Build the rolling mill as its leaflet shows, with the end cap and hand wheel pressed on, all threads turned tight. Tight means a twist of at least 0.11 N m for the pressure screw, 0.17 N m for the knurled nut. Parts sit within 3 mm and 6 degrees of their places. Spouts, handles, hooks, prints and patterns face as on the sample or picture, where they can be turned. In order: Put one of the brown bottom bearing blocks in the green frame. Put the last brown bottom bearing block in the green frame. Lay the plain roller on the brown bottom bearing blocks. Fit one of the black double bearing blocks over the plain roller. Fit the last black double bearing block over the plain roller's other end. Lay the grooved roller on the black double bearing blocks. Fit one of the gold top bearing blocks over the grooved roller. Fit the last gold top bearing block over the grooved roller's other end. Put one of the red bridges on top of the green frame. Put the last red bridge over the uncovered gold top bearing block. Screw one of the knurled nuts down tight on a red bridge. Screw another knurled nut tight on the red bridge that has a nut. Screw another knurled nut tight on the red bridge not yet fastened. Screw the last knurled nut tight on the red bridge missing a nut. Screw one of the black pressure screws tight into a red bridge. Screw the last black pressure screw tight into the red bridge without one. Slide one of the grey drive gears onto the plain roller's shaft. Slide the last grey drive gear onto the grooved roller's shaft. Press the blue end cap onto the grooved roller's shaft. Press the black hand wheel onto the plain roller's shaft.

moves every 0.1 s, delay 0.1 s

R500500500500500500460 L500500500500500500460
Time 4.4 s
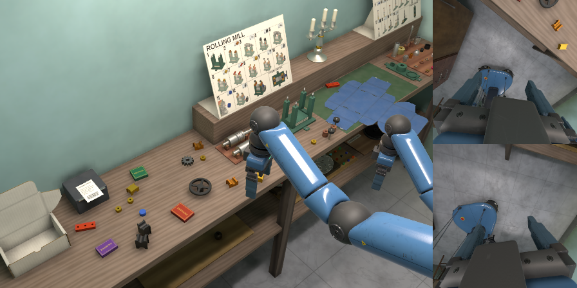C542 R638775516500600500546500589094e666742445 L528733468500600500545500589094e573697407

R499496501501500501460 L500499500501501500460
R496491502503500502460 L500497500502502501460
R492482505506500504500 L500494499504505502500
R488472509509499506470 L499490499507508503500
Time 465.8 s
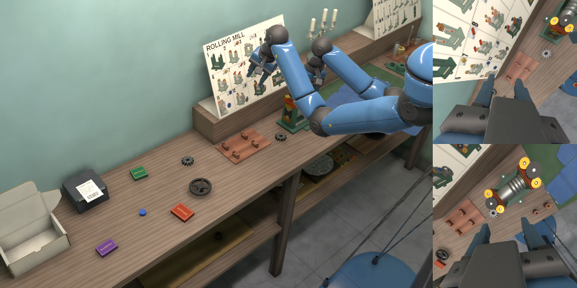C542 R584757609488599511596509526067e655731570 L533729598477592531580536452043e584722528

R492529479504484500500
R493534482505484500500
R493537483506483501500
R492537483506483502500
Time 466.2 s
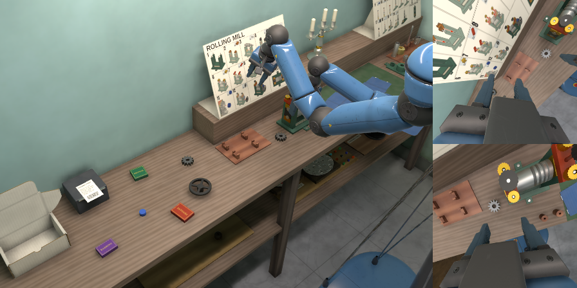C542 R580770601485598515586506550067e658736563 L533729598477592531580536452043e584722528

R493534484506484501500
R494530485506486501500
R496524489504489501500
R497515493503493500500
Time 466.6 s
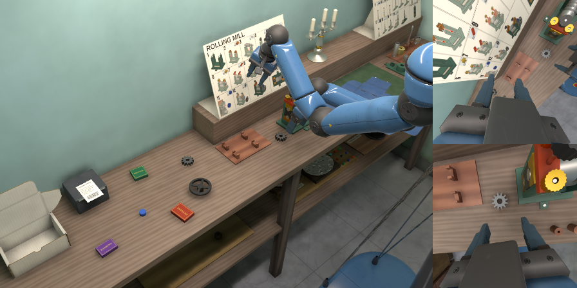C542 R577785594480596519572501569067e663740557 L533729598477592531580536452043e584722528

R498508496502496500500
hold
R500500499
hold
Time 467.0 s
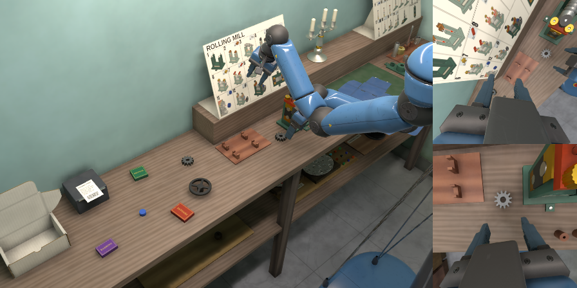C542 R576788592478595520568500573067e664741556 L533729598477592531580536452043e584722528

hold
B501502500
B502508500
B505517500
B508526500
B512535500
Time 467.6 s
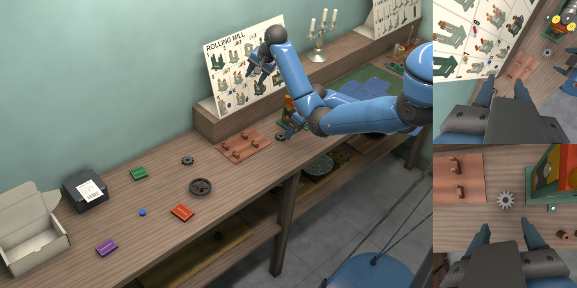C542 R574788591478595520569500573067e661741554 L531728597477592531580536452043e581722527

B514543500
B516549500
B517554499
B518557499
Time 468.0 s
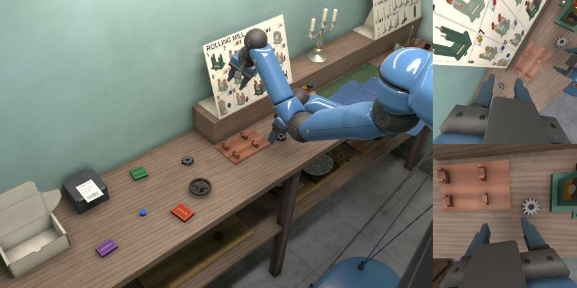C542 R555788584478595520569500573067e643741547 L512729590477592531580536452043e563722519

B519560500
B520562500
B521564499
B520564499
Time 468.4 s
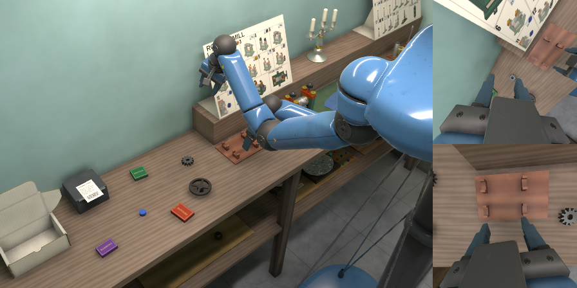C542 R529788573478595520569500573067e617741537 L487729579477592531580536452043e537722509

B519561500
B518557500
B518553500
B516548500
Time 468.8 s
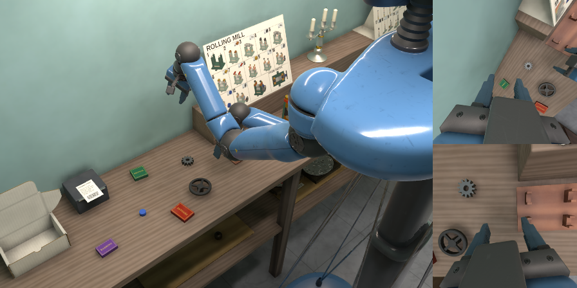C542 R502789562479596521569500573067e590741526 L459729568478592531580536452043e510722498

B513541500
B510534500
B508526500
B506518500
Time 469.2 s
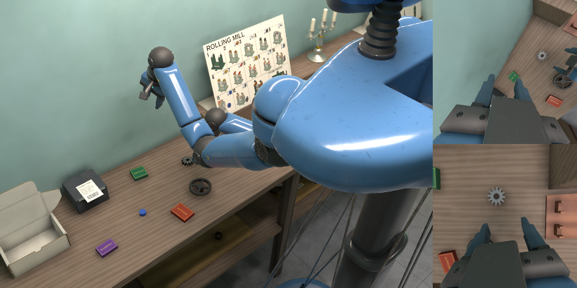C542 R483789555479596521569500573067e572741518 L440729561478592531580536452043e492722491

B503509500
hold
hold
hold
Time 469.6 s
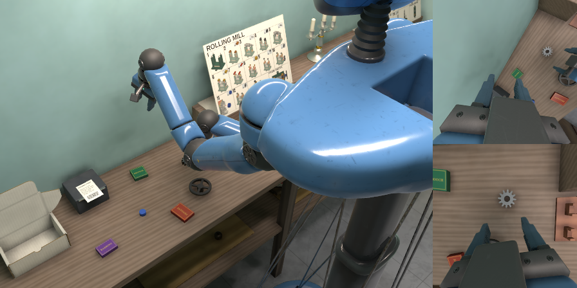C542 R478788553479596521569500573067e567741516 L435729559478592531580536452043e487722489

hold
hold
B500500500
R497501503
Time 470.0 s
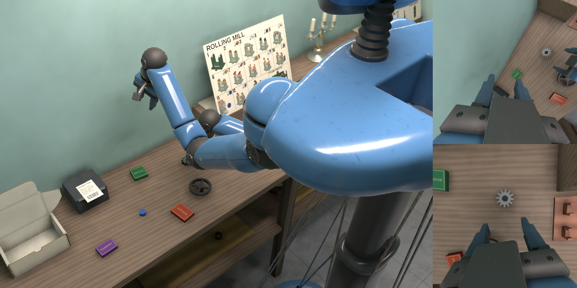C542 R479788554478595520569500573067e567741517 L437729559477592531580536452043e487722489

R495502508
R491505513
R487507517
R484507519
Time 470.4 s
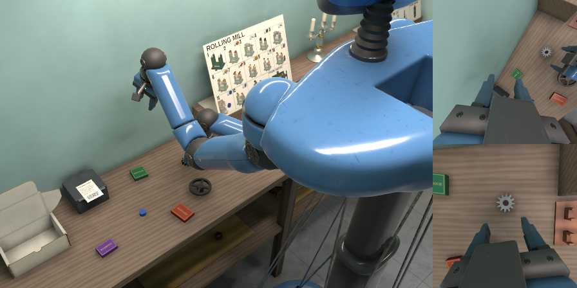C542 R477790557479596520569500573067e564739518 L437729559477592531580536452043e487722489

R484507518
R488505513
R493503509500500500500
hold
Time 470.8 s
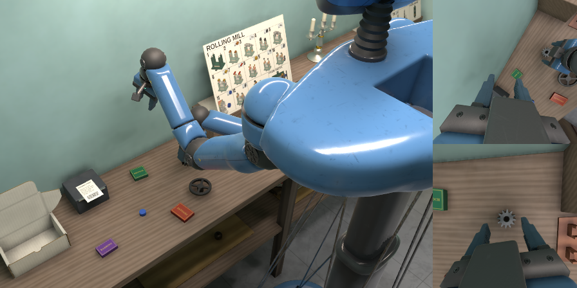C542 R470793564479596520569500573067e557733523 L436729559477592531580536452043e487722489

hold
hold
hold
hold
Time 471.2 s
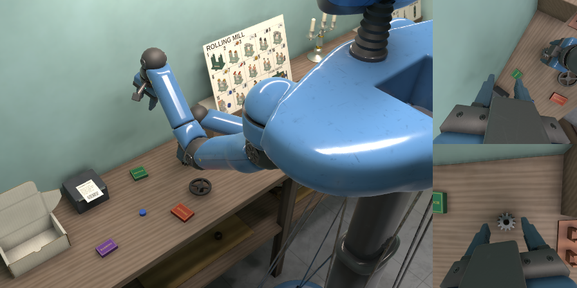C542 R469793565479596520569500573067e556732524 L437729559477592531580536452043e487722489

hold
R500500500
R499500500
hold
hold
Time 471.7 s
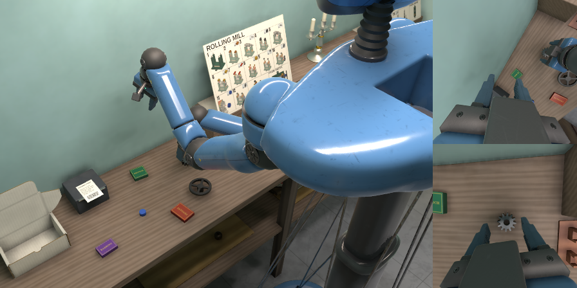C542 R469793565479596520569500573067e556732524 L436729559477592531580536452043e487722489

hold
R501503500
R502507500
R502513501
R502517501500499500500
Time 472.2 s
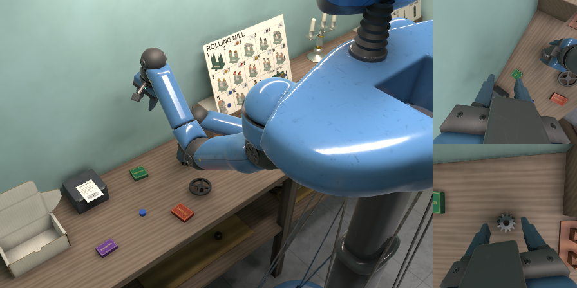C542 R469796565479596520569500573067e556732524 L436729559477592531580536452043e487722489

R501517500
R501514500
R500509500
R500504500
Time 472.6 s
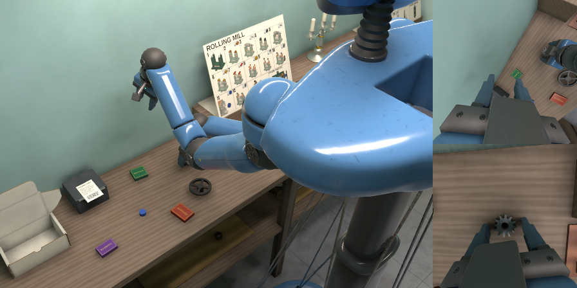C542 R470803566479596520568500573067e555731524 L436729559477592531580536452043e487722489

R500501499
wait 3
R500500500500500500460
R500500500500500500460
R500499500500500500460
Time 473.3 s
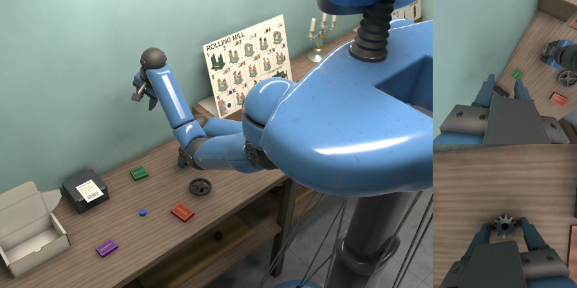C542 R470804565479596520568500573067e555731525 L436729559477592531580536452043e487722489

R500499500500500500460
R500500500500500500460
R500500500500500500490
R501497500500500500490 L500500497
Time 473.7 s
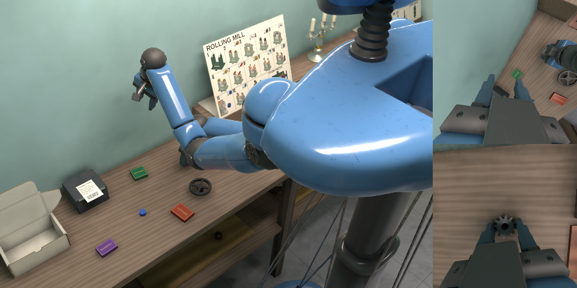C542 R470804565479596520568500573047e555731525 L436729559477592531580536452043e487722489

R501493500500500500490 L499499492501500501500
R502488500500501501500 L498499484503500503500
R505482499499502502500 L497499474505500505500
R511479498496504504500 L496499467506500505500
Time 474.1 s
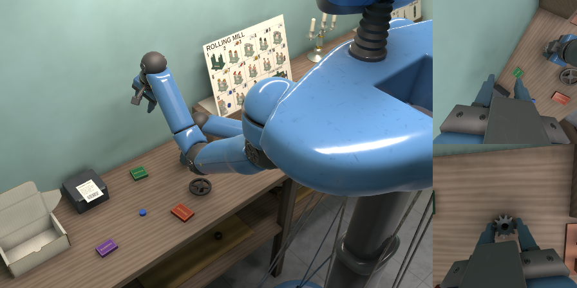C542 R470800566478596520569501573047e556732524 L436729554474590534579540453043e488725486

R517479498494507507500 L496498465506500505500
R522483499492509508500 L497498471505500505500
R525487499490510509500 L498499481503500503500
R527489499489511510500 L499500490501500501500
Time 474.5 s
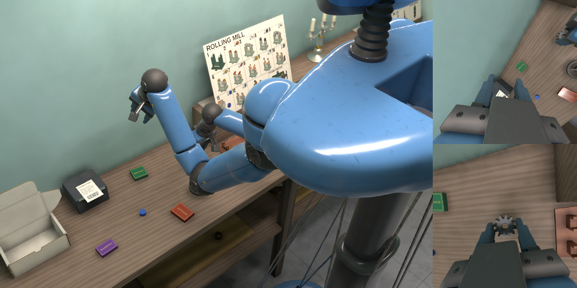C542 R478792565470594513576516563047e566739523 L434728541468585542575550457043e490734475

R527490499488511509500
R527490499488510509500
R527489498488510509500
R528490498487510508500
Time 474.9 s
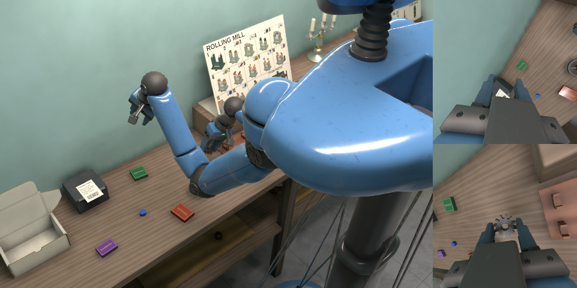C542 R491787564457590502581537546047e581746521 L434728539468585542575550457043e491736474

R528492498487510507500
R528494498486510507500
R528496499486509507500
R529497499486509507500
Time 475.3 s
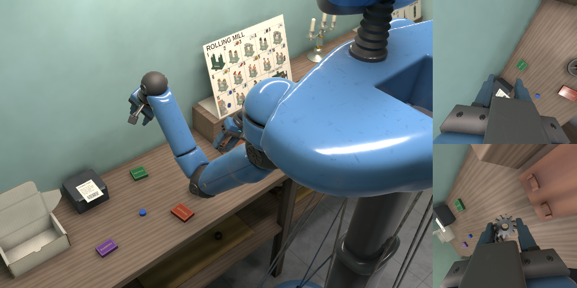C542 R503784563447584491581554523047e592750518 L434728539468585542575550457043e491735474

R529498499485509506500
R529499498485508505500
R529499498485508505500
R529499498484508505500
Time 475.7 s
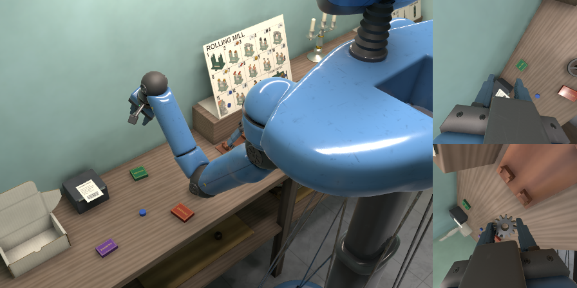C542 R516783563437575481577564499047e601752513 L434728539468585542575550457043e491735474

R529500498484507505500
R529501499484507504500
R529503499483507504500
R529504499483506503500
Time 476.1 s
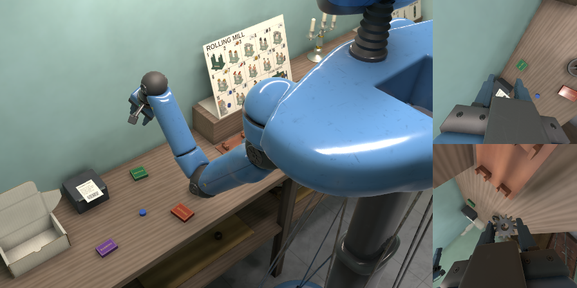C542 R529783562429564471571566474047e607753509 L434728539468585542575550457043e491735474

R529504498483505503500
R529504498483505503500
R529503499483505502500
R528503499484504502500
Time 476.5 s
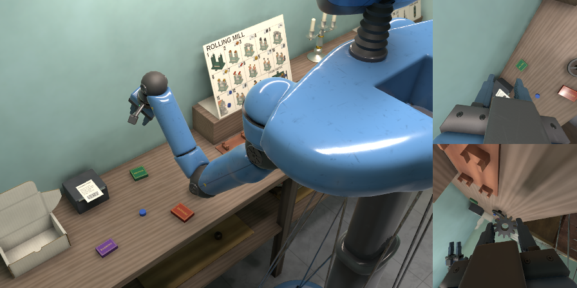C542 R543785562423551462564559451047e609753507 L434728539468585542575550457043e491735474

R525503499485503501500
R519502499488502501500
R513501499492501501500
R507501499496500500500
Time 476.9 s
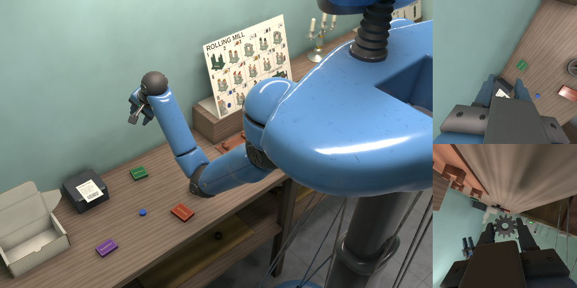C542 R553786561420541456560549437047e610753509 L434728539468585542575550457043e491735474

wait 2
R500499500500500500500
hold
B500498500
B500493500
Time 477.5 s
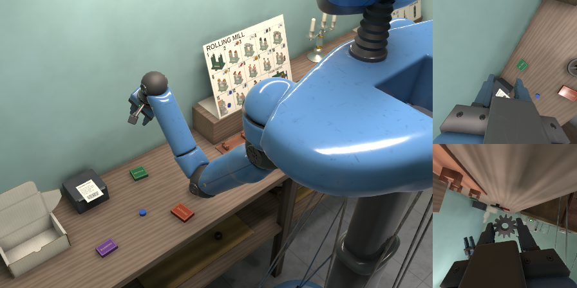C542 R554787561420540455560547436047e610753509 L434728539468585542575550457043e491735474

B500485500
L502499501500500501500 B500477500
B500470500
B500463500
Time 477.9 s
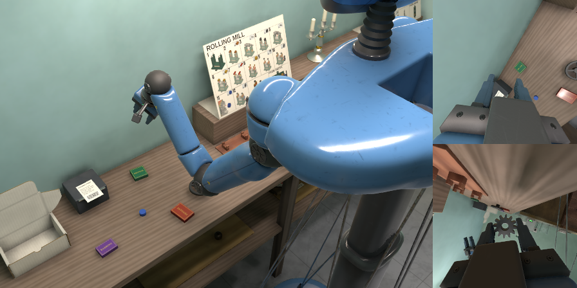C542 R557786565421541455561547436047e614753513 L437728542468585542575550457043e495736477

B500458500
B500453500
B501449500
B501445500
